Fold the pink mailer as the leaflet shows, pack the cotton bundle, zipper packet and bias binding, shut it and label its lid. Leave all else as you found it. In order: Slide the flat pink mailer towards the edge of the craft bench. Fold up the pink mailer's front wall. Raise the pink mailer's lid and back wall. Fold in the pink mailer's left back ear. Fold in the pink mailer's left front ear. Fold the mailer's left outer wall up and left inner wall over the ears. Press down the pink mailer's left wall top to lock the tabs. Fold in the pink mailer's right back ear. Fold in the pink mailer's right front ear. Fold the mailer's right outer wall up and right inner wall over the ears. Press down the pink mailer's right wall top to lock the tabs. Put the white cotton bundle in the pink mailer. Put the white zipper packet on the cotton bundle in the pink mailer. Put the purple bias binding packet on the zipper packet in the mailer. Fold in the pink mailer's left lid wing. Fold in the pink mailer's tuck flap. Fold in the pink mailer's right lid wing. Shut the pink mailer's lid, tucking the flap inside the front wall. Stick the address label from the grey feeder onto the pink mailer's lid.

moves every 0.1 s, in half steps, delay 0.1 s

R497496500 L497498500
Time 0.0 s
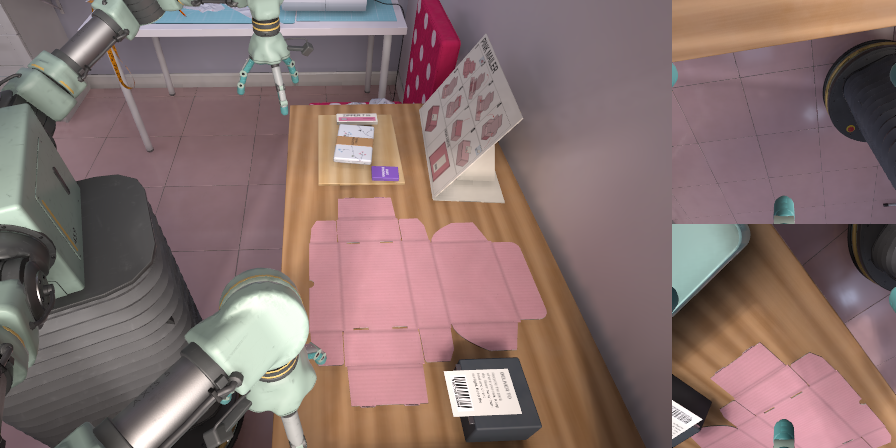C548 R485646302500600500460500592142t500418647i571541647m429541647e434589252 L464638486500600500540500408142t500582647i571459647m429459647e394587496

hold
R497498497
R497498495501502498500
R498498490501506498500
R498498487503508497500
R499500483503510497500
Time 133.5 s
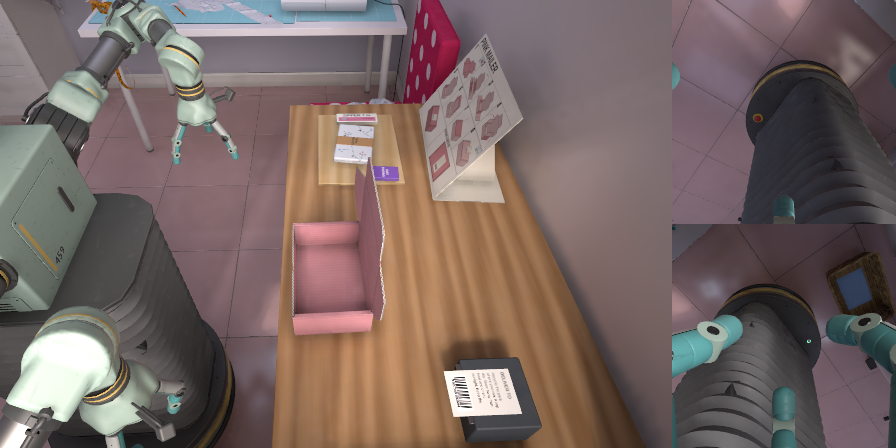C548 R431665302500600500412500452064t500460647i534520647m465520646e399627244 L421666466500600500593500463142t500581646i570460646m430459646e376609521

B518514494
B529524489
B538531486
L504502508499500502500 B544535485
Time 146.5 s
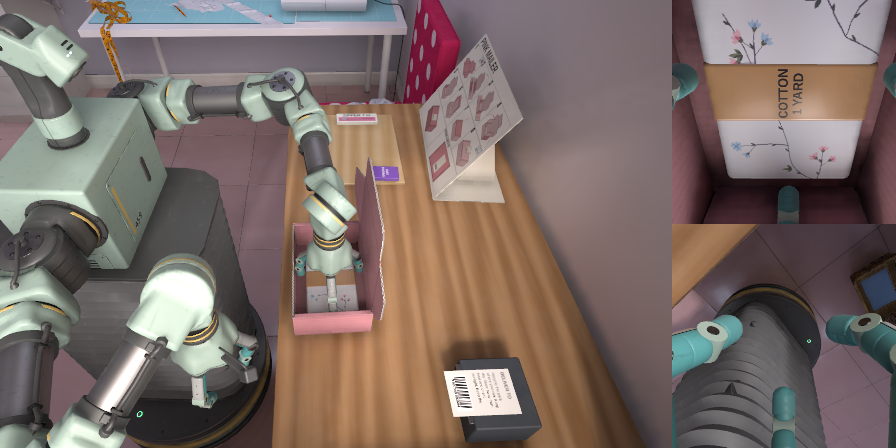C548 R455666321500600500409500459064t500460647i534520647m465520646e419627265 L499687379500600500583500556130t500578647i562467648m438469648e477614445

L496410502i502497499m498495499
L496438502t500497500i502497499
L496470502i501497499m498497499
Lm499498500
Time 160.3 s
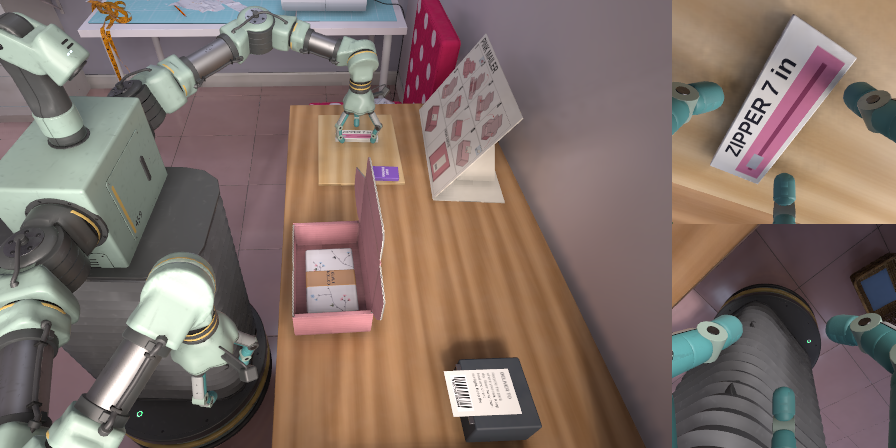C548 R455665321500600500409500459064t500460647i534520647m465520646e418627265 L519689514500600500587500450089t500552646i546474646m455474646e450618525

hold
hold
Lt500496500i496502500m504502500
Lt500488500i489506500m511506500
Lt500488500
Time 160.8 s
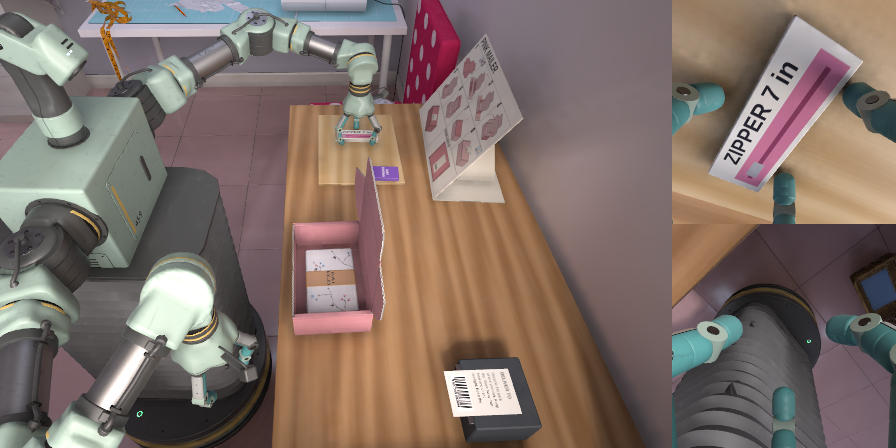C548 R455665321500600500409500459064t500460647i534520647m465520646e418627265 L519692514500600500586500449085t500550647i544474646m456475646e451619525

Lt500488500i490506500m511506500
Lt500488500i490506500m510506500
Lt500488500i490506500m510506500
Lt500501500i501500500m510506500
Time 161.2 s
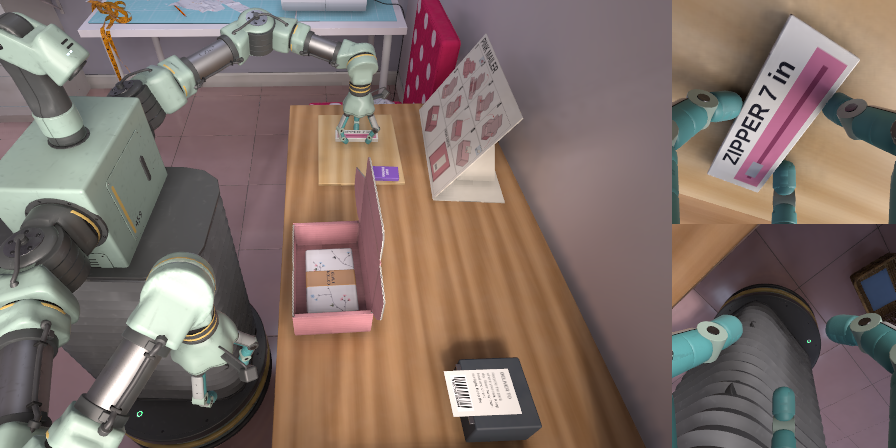C548 R455665321500600500409500459064t500460647i534520647m465520646e418627265 L519692514500600500586500449059t500536647i534480647m468482647e451619525

Lt500498499i493505498m505501499
Lt500493497i485509495m510503496
Lt500486495i480511493m515506493
Lt500488496i481510494m515507494
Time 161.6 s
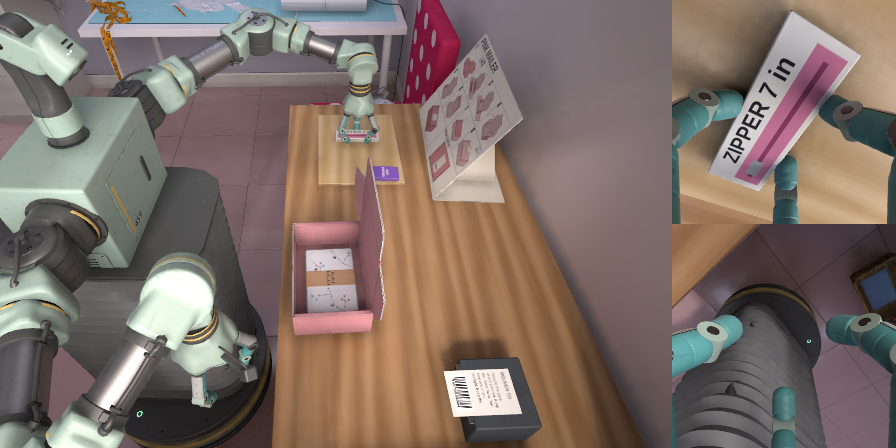C548 R455665321500600500409500459064t500460647i534520647m465520646e418627265 L519692514500600500586501449054t500534646i534481647m472486646e451619525

Lt500488496i479512493m514505495
Li481513494m511500498
Lt500492498i481514493m510496498
Lm510494499
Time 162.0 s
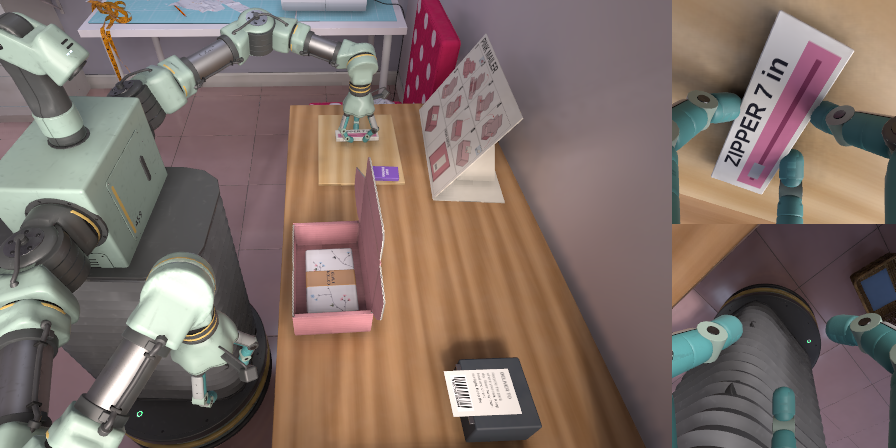C548 R455665321500600500409500459064t500460647i534520647m465520646e418627265 L519692514500600500586500449045t500528644i534479647m477493643e451619525

hold
L498494499i481515493m510494498
L498480499
L497460497t500494498m511494497
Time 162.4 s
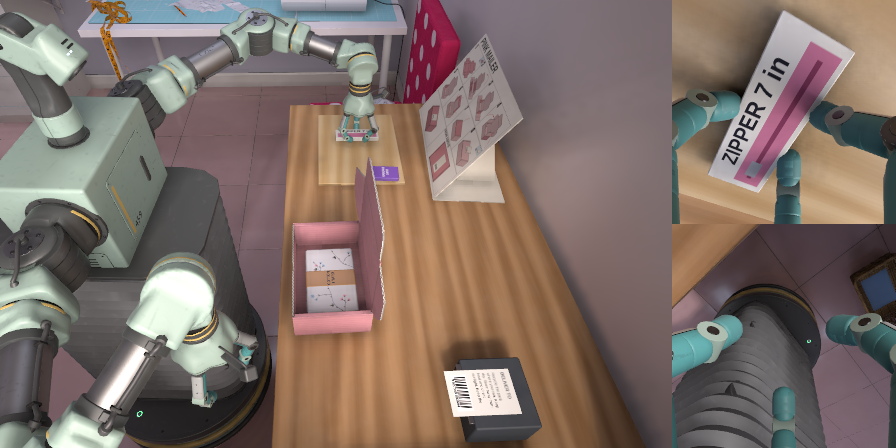C548 R455665321500600500409500459064t500460647i534520647m465520646e418627265 L519691514500600500586500449045t500527644i535481647m478491644e450619525

L493444486498504499500t500494498i478511494m509502497
L488436471498510499500
L478442439500522500500
L468452410500532500500
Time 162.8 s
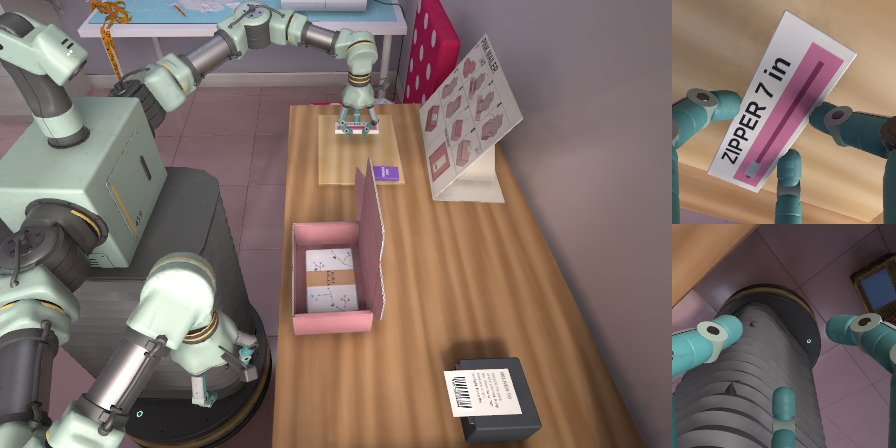C548 R455665321500600500409500459064t500460647i534520647m465520646e418627265 L518682511500600500584500446045t500527645i534480647m477492644e449614525

L461460391502536501500i480513494m510499497
L455462389500536500500
L452462389500536500500i481515493
L451466391499536502500
